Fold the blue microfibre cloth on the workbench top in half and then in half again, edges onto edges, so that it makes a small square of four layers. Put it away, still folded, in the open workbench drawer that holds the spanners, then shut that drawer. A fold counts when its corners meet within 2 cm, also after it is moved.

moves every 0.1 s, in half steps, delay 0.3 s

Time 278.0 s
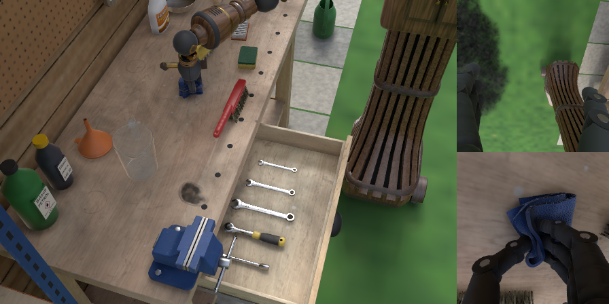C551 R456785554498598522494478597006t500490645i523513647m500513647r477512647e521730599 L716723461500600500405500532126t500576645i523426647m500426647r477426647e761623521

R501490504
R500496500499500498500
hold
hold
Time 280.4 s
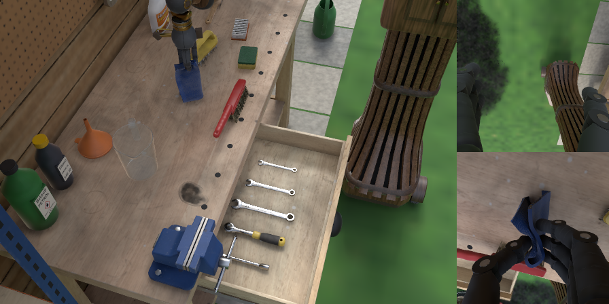C551 R456756548500600495493505600006t500490645i523513647m500513647r477513647e515708612 L716723461500600500405500532126t500576645i523426647m500426647r477426647e761623521

hold
hold
hold
hold
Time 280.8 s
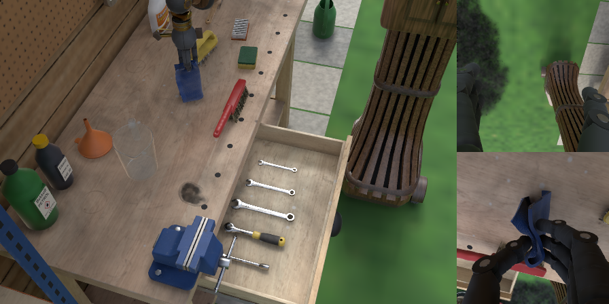C551 R456757548500600495493505600006t500490645i523513647m500513647r477513647e515708612 L716723461500600500405500532126t500576645i523426647m500426647r477426647e761623521

hold
hold
R500498497
R502494486
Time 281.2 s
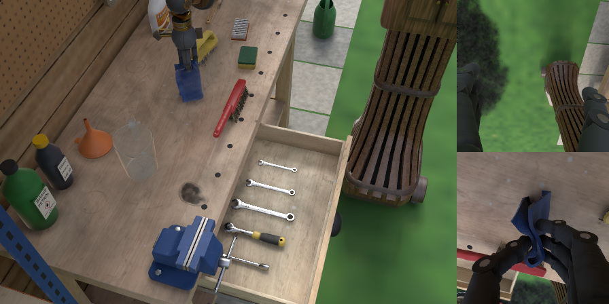C551 R456757548500600495493505600006t500490645i523513647m500513647r477513647e515708612 L716723461500600500405500532126t500576645i523426647m500426647r477426647e761623521

R502488472497500500500
R503484460
R504484458497500500500
R504486458496500501500
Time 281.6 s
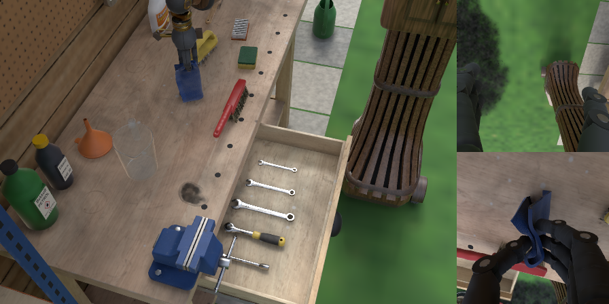C551 R456756547500600495493505600006t500490645i523513647m500513647r477513647e515710610 L716723461500600500405500532126t500576645i523426647m500426647r477426647e761623521

R503490460496500501500
R504498468496500501500
R503506473493500500500
R502514489
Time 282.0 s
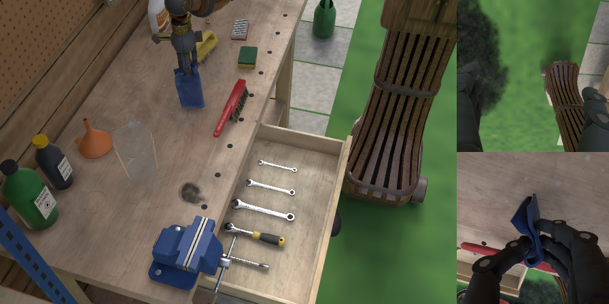C551 R457753538501600492493508599006t500490645i523513647m500513647r477513647e516717600 L716723460500600500405500532126t500576645i523426647m500426647r477426647e761623521

R499518506
R498520521
R497522530
R497522540503500500500
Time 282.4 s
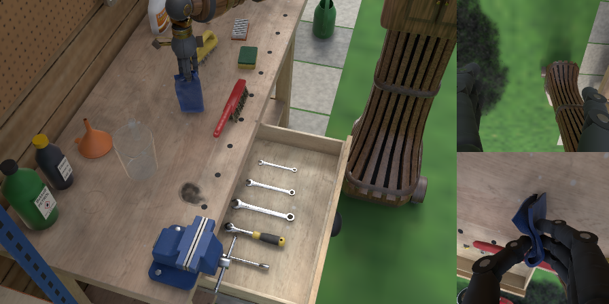C551 R457754532501599488493512599006t500490645i523513647m500513647r477513647e517720596 L716723461500600500405500532126t500576645i523426647m500426647r477426647e761623521

R497520544506500501500
R498518546507500500500
R498520546507500500500
R497522544509500499500
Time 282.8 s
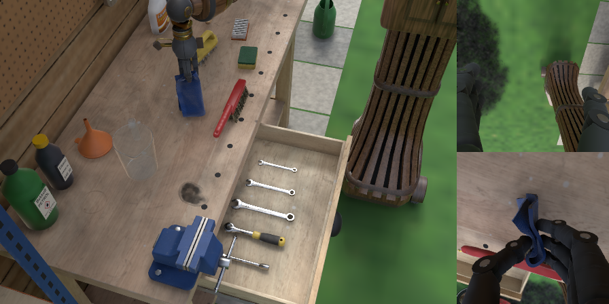C551 R457759538500599489493511599006t500490645i523513647m500513647r477513647e516718604 L716723461500600500405500532126t500576645i523426647m500426647r477426647e761623521

R496524542510500500500
R495526541510500500500
R498528541512500499500
R498528538512500499500
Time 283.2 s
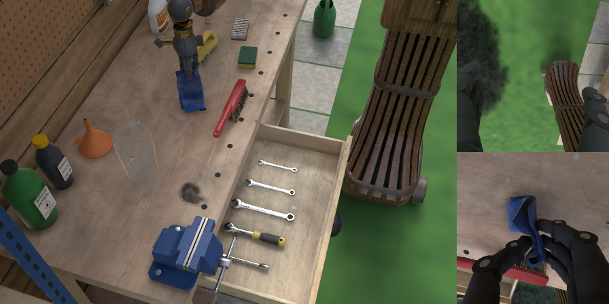C551 R456763547500600494493506600006t500490645i523513647m500513647r477513647e516712612 L716723461500600500405500532126t500576645i523426647m500426647r477426647e761623521

R499528536510500500500
R499530536510502500500
R497530534510502500500
R498526531508500501500
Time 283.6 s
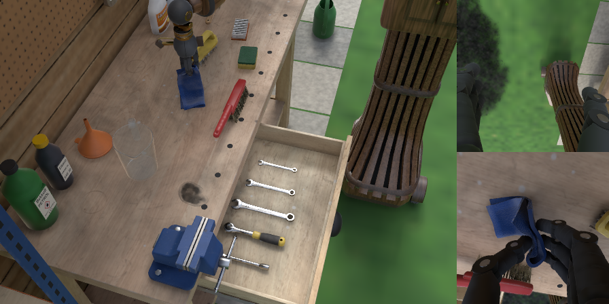C551 R456769556501600503493497600006t500490645i523513647m500513647r477513647e516709615 L716723461500600500405500532126t500576645i523426647m500426647r477426647e761623521

R499522526507500503500
R501512514
R501504504502500499500
hold
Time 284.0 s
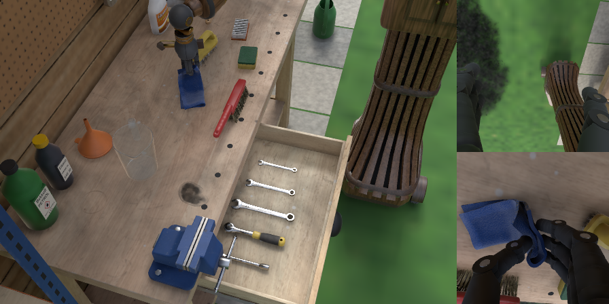C551 R455776564501599510494490599005t500490645i523513647m500514648r477513647e516709617 L716723461500600500405500532126t500576645i523426647m500426647r477426647e761623521

hold
hold
R502498489501500502500
R504496475504498502500
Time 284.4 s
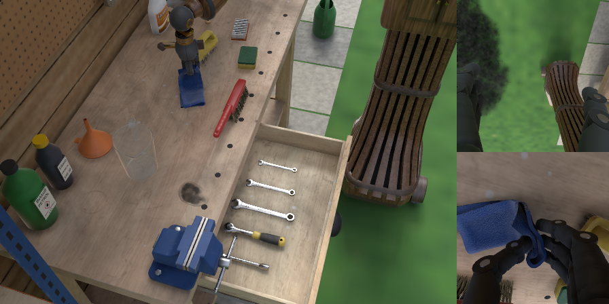C551 R455778566501599512494488599005t500491645i523513647m500514648r477513647e516709617 L716723461500600500405500532126t500576645i523426647m500426647r477426647e761623521

R507496465506498501500
R505496462506500501500
R503500460507500503500
R505504462508500501500
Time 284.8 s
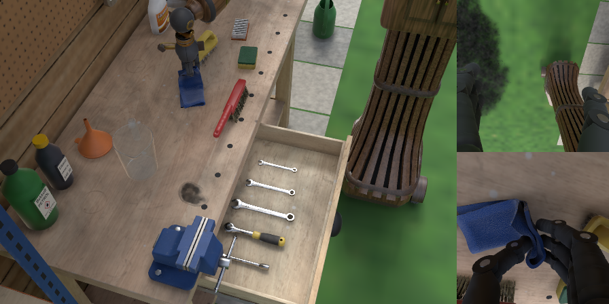C551 R455778563500599513493487599005t500491645i523513647m500514648r477513647e517714615 L716723461500600500405500532126t500576645i523426647m500426647r477426647e761623521

R505506462508500501500
R506508464508500501500
R505510466508500501500
R503512470508498501500
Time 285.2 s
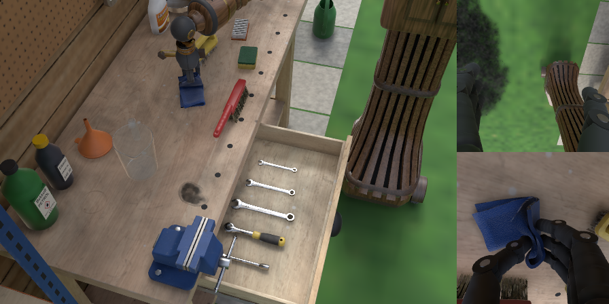C551 R456778555499598518494482598005t500491645i523513647m500514648r477513647e519725603 L716723461500600500405500532126t500576645i523426647m500426647r477426647e761623521

R503512473506498501500
R502512476506500501500
R502506486
hold
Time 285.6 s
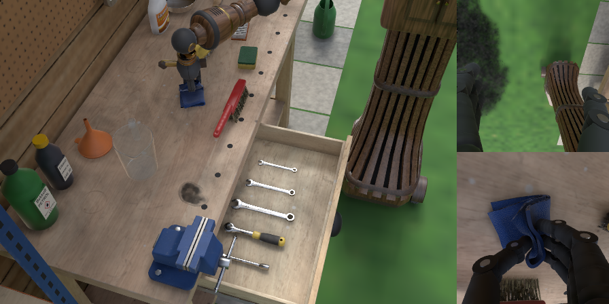C551 R457780548498597524494476597005t500491644i523513647m500514648r477513647e522731591 L716723461500600500405500532126t500576645i523426647m500426647r477426647e761623521

R500500500
hold
hold
hold
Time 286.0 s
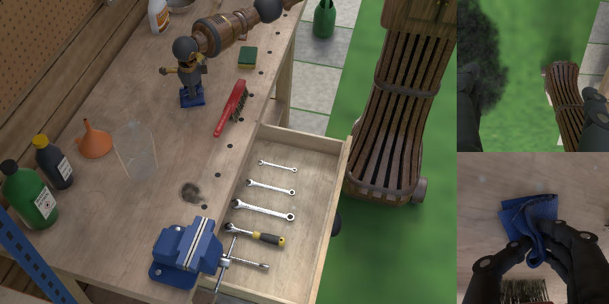C551 R457781545498596527494473596005t500491644i523513647m500514648r477513647e523733585 L716723460500600500405500532126t500576645i523426647m500426647r477426647e761623521

R501504494503500500500
R502508489506500501500
R501512484
R501512484506500501500
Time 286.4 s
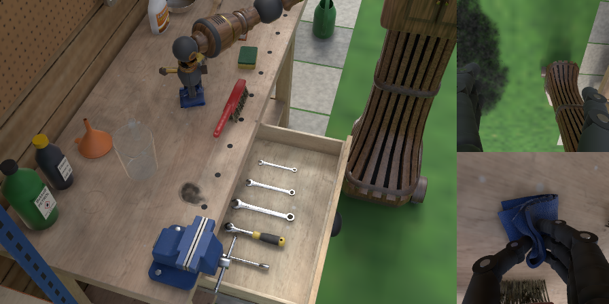C551 R457782545498596527494473596005t500491644i523513647m500514648r477513647e523733585 L716723461500600500405500532126t500576645i523426647m500426647r477426647e761623521

R501512487506500501500
R502510489506500501500
hold
hold
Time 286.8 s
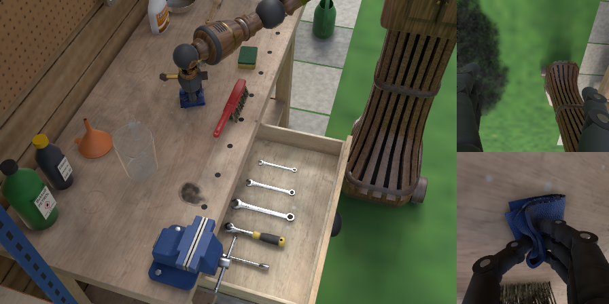C551 R457784541498595531494469595005t500491644i523513647m500514648r477513647e525734579 L716723461500600500405500532126t500576645i523426647m500426647r477426647e761623521

hold
hold
R500500500t500487501i500505500m500505499r500506500
Rt500476500i500513500m500514498r500514500
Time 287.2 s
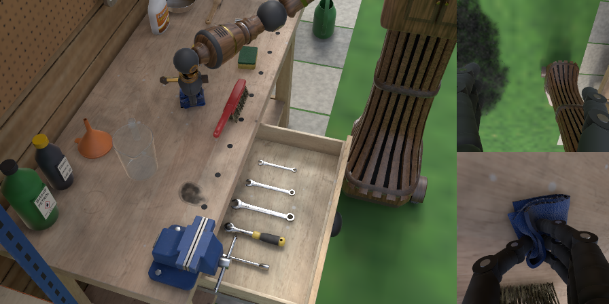C551 R457786540498595532494467594005t500491644i523513647m500514648r477513647e525734575 L716723461500600500405500532126t500576645i523426647m500426647r477426647e761623521

Rt500474500m500516498
R500498500t500484500m500511499
R500496497499500498500t500496500m500503500
R500496497497500500500t500503500
R500496497
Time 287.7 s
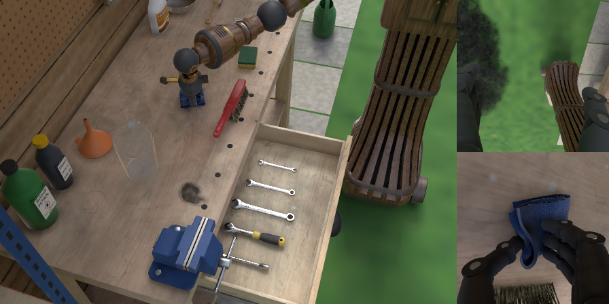C551 R457786540498595532494467594031t500475645i523522647m500524646r477522647e526734575 L716723461500600500405500532126t500576645i523426647m500426647r477426647e761623521

R499496498497500500500
R499496496
R499496496497500500500
R501496494
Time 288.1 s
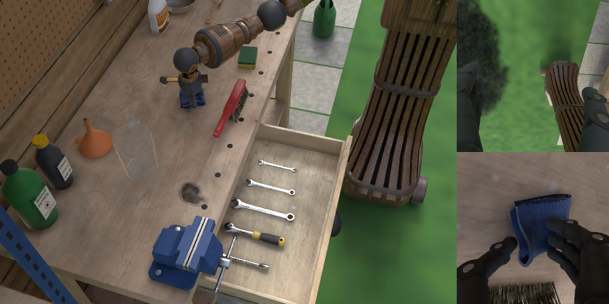C551 R457785540498595531494469595039t500471645i523526647m500527646r477526647e525734575 L716723461500600500405500532126t500576645i523426647m500426647r477426647e761623521

R500494497497500500500
R500494497
R499494498496500501500
R498488497493500500500
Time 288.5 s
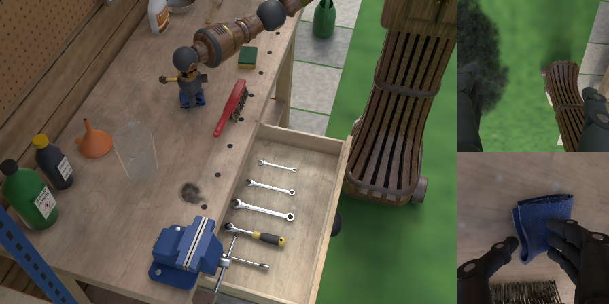C551 R457784539498596530494470595037t500472645i523526647m500527646r477526647e525733575 L716723461500600500405500532126t500576645i523426647m500426647r477426647e761623521

R497480500492500499500
R498476501490500500500
R498478501490500500500
R498486501
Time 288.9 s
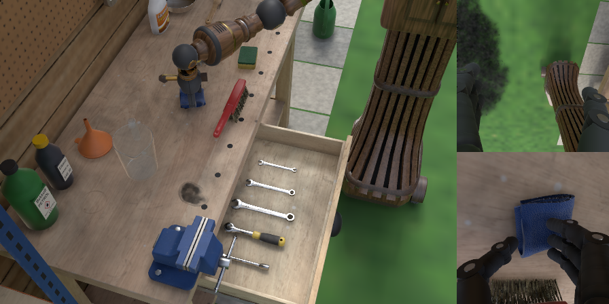C551 R457783538498596526494474596037t500472645i523526647m500527646r477526647e525733576 L716723461500600500405500532126t500576645i523426647m500426647r477426647e761623521

R500496500497500500500
hold
hold
R500518503502500499500
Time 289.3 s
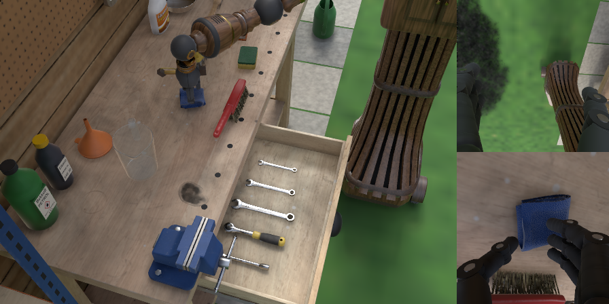C551 R456779538498598520494479598037t500472645i523526647m500527646r477526647e523731580 L716723461500600500405500532126t500576645i523426647m500426647r477426647e761623521

R498538504504500499500
R497544502
R498540501503500500500
R498534501504500502500
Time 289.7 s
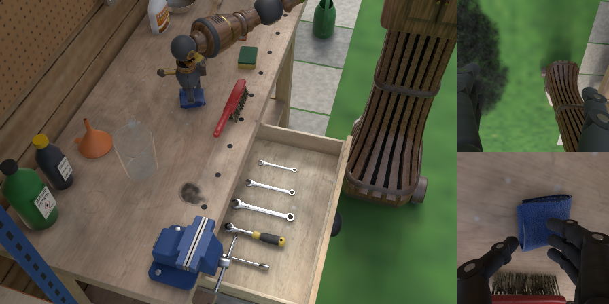C551 R456780538499598520494480598037t500472645i523526647m500527646r477526647e523732580 L716723461500600500405500532126t500576645i523426647m500426647r477426647e761623521

R500528500
R500516500
R500514503
R500514503502500499500
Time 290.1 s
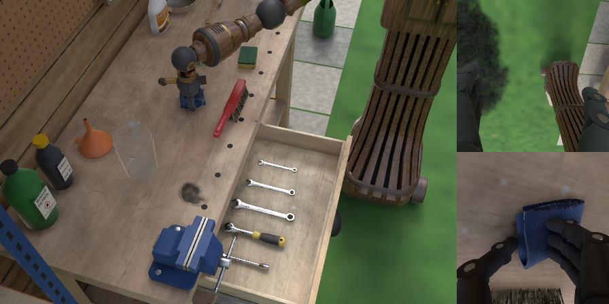C551 R456789538499597523494477597037t500472645i523526647m500527646r477526647e525734577 L716723461500600500405500532126t500576645i523426647m500426647r477426647e761623521

Rt500499501m500499501
Rt500498501
R500512503t500503501i500495500m500496501r500495500
R500510503t500504501i500494500m500494500
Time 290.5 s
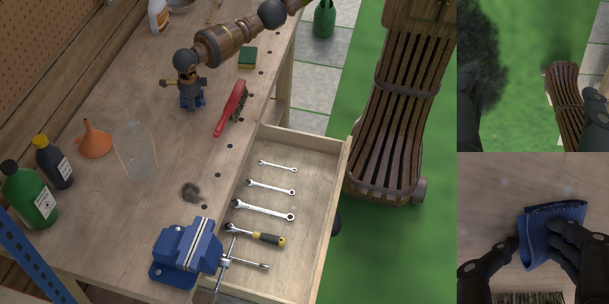C551 R456790538498597523494477597036t500473644i523527647m500527646r477527647e525734576 L717723461500600500405500532126t500576645i523426647m500426647r477426647e761623521

R500506503m500493500r500495500
Rt500505500i500494500m500493499r500494500
Rt500505500i500494500m500493500r500494500
R500506500t500505500i500494500m500493500r500494500
Rt500505500i500493500m500493500r500494500
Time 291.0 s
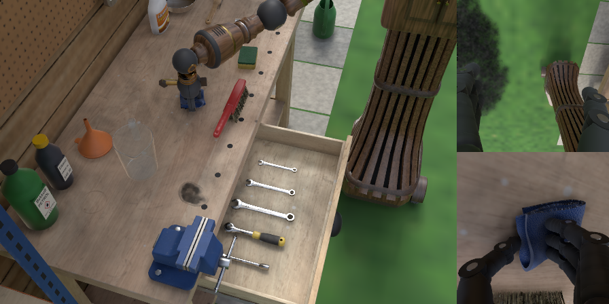C551 R456790538498597524494476597030t500476645i523524647m500524647r477524647e525734576 L716723461500600500405500532126t500576645i523426647m500426647r477426647e761623521

Rt500505500i500493499m500492499r500494499
Rt500505500i500493499m500492499r500493499
Rt500506500i500493499m500492499
Rt500506500m500492499r500494500
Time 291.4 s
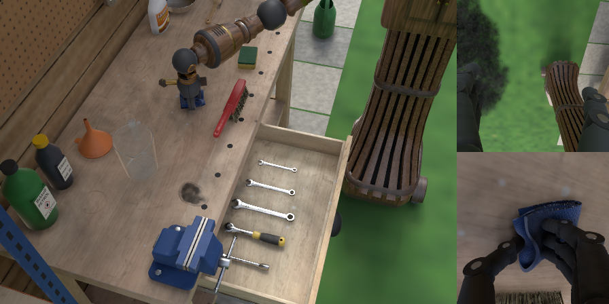C551 R456789539498597524494476597021t500481645i523519647m500519648r477519647e525734576 L716723461500600500405500532126t500576645i523426647m500426647r477426647e761623521

Rt500506500i500494500m500497499r500495500
Rt500507500i500494500r500494500
Rt500508499i500494500r500493500
Rt500503499i500498499r500493499
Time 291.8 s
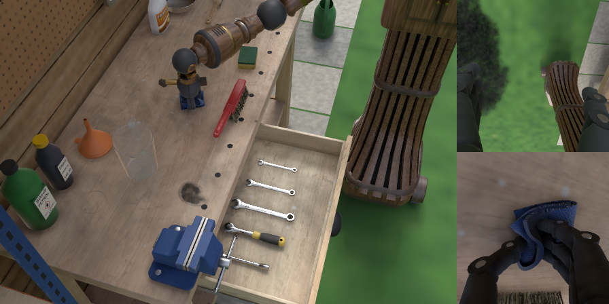C551 R456789539498597524494475597012t500485646i523514647m500515648r477515647e525734576 L716723461500600500405500532126t500576645i523426647m500426647r477426647e761623521

Rt500506497i500495498m500495498r500496498
Rt500509496i500493497m500492498r500494497
R500504500496500498500t500511496i500492498
R500496503492500499500m500492498r500494498
R498492504490500500500
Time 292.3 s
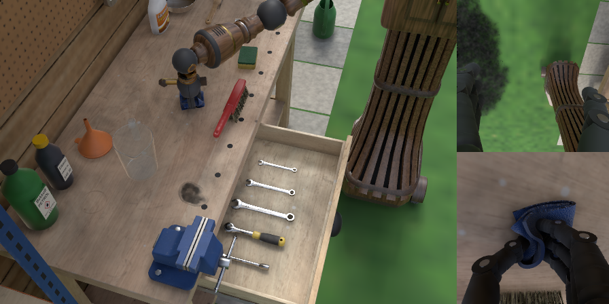C551 R456789539498597524494475597010t500488646i523513647m500516648r477513648e525734576 L716723461500600500405500532126t500576645i523426647m500426647r477426647e761623521

R499488506490500500500
R499480508489500498500
R500478510489500498500
R498478511489500498500
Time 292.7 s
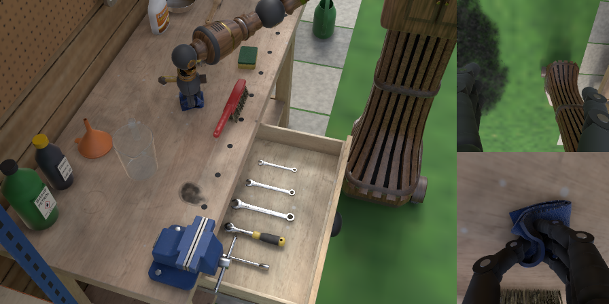C551 R456788539498598520494480598009t500489646i523510647m500515648r477510647e524734580 L716723461500600500405500532126t500576645i523426647m500426647r477426647e761623521

R500480510490500497500
R500488507494500499500
hold
hold
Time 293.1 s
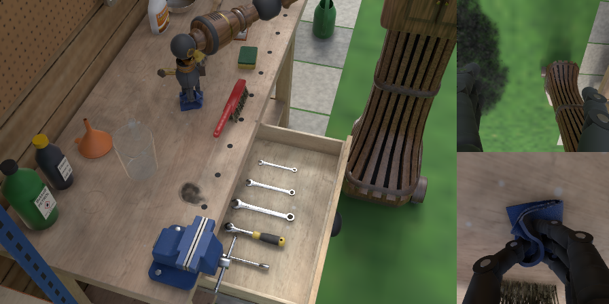C551 R455784541499599512493488599009t500489646i523509647m500515648r477509646e522732588 L716723461500600500405500532126t500576645i523426647m500426647r477426647e761623521

hold
R501506494503500500500
R501512492507500500500
R501516492510500500500
